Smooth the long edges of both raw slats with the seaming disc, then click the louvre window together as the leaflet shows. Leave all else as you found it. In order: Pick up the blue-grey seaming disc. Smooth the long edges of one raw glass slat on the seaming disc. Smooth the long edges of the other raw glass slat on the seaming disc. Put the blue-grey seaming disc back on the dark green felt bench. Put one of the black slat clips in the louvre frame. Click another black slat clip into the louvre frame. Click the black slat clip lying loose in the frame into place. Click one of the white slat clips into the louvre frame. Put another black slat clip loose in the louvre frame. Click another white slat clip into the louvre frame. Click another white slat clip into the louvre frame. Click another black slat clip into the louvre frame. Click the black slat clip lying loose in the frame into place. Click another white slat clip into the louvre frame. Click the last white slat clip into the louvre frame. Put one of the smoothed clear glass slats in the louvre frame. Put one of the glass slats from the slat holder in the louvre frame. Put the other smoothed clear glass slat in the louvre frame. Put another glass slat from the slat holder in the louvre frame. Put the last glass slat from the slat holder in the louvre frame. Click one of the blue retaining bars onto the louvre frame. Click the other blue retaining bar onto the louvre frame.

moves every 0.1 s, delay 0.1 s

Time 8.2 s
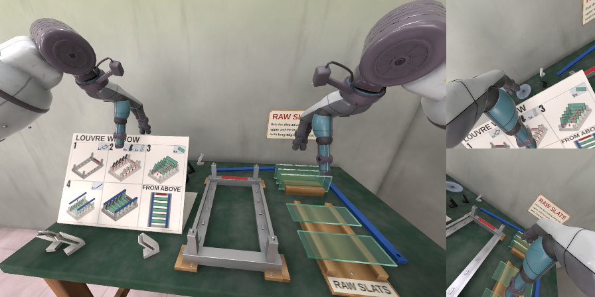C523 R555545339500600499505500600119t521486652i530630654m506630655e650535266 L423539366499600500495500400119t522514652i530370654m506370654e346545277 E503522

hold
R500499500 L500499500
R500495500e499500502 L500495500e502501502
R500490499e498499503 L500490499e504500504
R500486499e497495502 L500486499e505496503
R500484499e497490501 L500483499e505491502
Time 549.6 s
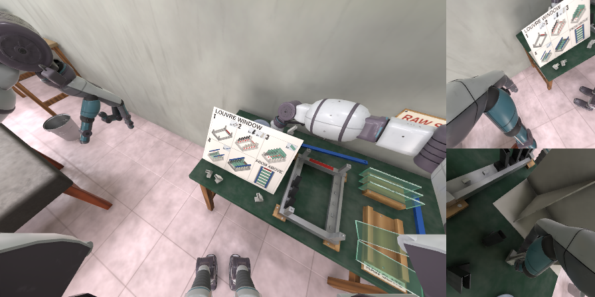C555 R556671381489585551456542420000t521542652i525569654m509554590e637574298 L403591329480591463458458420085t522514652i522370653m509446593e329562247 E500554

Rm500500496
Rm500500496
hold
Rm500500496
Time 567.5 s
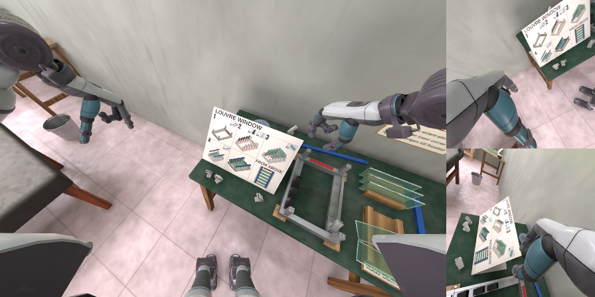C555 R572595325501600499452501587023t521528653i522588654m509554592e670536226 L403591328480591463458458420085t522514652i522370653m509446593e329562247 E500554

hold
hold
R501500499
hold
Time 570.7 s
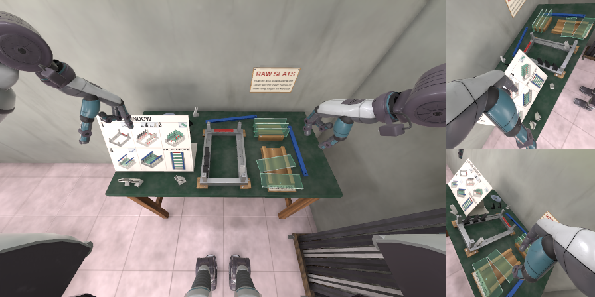C555 R572595326500600500451500587023t521528653i522588654m509554592e670536226 L403591328480591463458458420085t522514652i522370653m509446593e329562247 E500554

R463517522500493500500
R452523529500490500500t500499500
R452522531500490500500
R451521530500490500500
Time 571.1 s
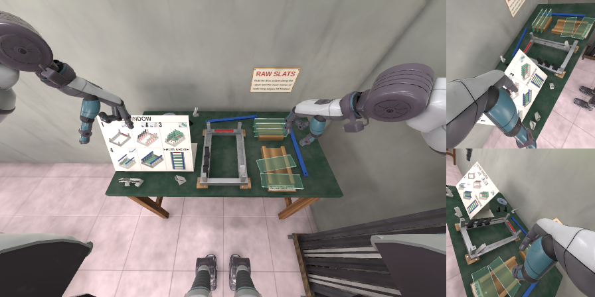C555 R555603335500600499441500581025t521527653i522590654m509554592e666555250 L403591328479591463458458420085t522514652i522370653m509446593e329562247 E500554

R451521528500491500500e474543561
R452521527501490500500
R453521527501490500500
R453522528501490500500
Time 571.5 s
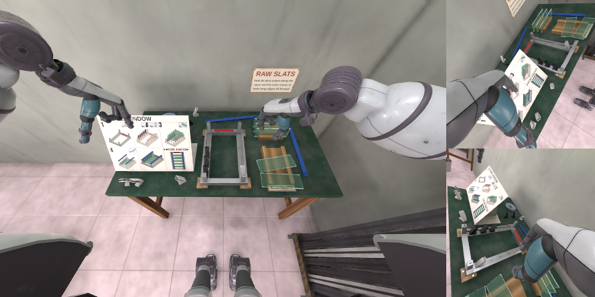C555 R535611347500600499431501572025t521527653i522590654m509554592e654572275 L403591329479591463458458420085t522514652i522370653m509446593e330562247 E500554

R453522529501491500500
R453521528501491500500
R453521527501490500500
R453520528501490500500e460519538
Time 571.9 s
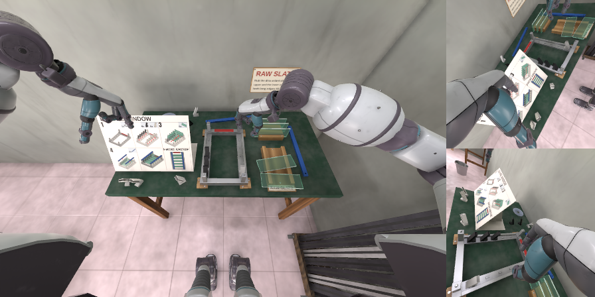C555 R516620358500600499421501562025t521527653i522590654m509554592e637583293 L403591329479591463458458420085t522514652i522370653m509446593e329562247 E500554

R453521528501491500500e459516536
R453521528501491501500e458515534
R453522528501490501500
R453521529501490501500
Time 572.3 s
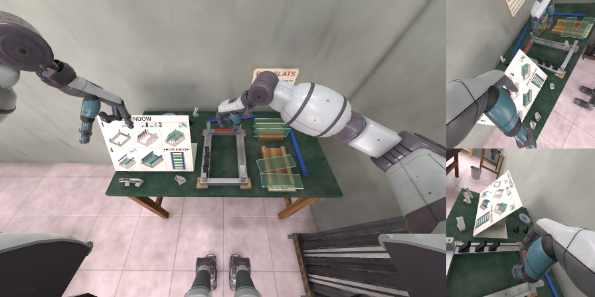C555 R499628368500600499415501552025t521527653i522590654m509554592e624588304 L403592329479591463458457420085t522514652i522370653m509446593e330562247 E500554

R453520529501491500500
R453521528501491500500
R454522528501490500500
R454521529501490501500
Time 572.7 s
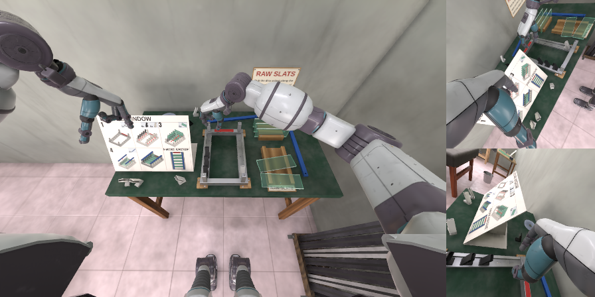C555 R477638380501600499407501538025t521527653i522590654m509554592e599594318 L403591328479591463458458420085t522514652i522370653m509446593e330562247 E500554

R454521529501491501500
R453522528501491501500e447502519
R453522528501491500500
R454520529501491500500
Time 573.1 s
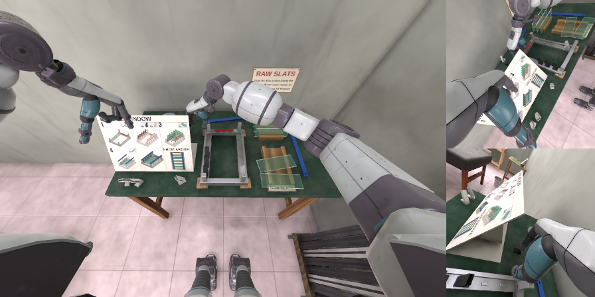C555 R460645390500600499403501526025t521527653i522590654m509554592e582595324 L403591328479591463458457420085t522514652i522370653m509446593e329562247 E500554

R455523528501491501500
R459529526502491501500
R466533522502493500500
R481523513501496500500
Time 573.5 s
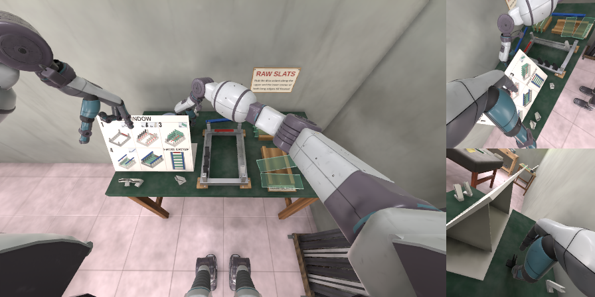C555 R440657401501600499401501512025t521527653i522590654m509554592e550595329 L403591328479591463458457420085t522514652i522370653m509446593e330562247 E500554

R494509506
hold
hold
hold
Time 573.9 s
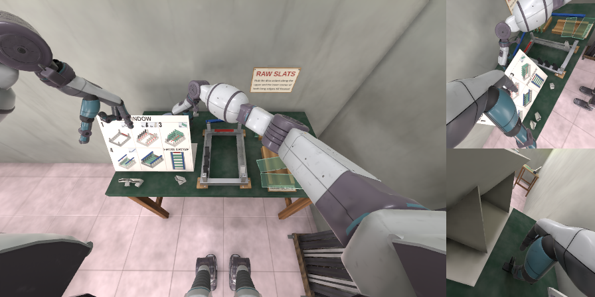C555 R438660403500600500401500511025t521527653i522590654m509554592e546596329 L403591328480591463458458420085t522514652i522370653m509446593e329562247 E500554

hold
R500513500501501500500
R501524500
R502530499
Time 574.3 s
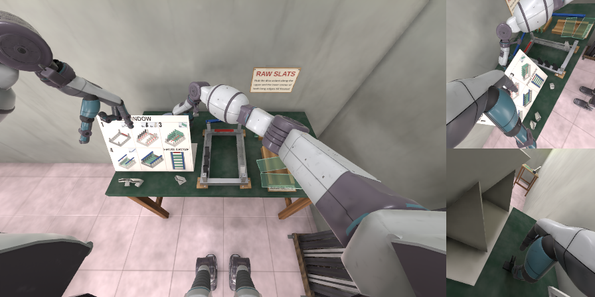C555 R439663403500600500401500512025t521527653i522590654m509554592e547596328 L403591329480591463458458420085t522514652i522370653m509446593e330562247 E500554

R501523501e495507496
R501515501e497503498
Re499501499
hold
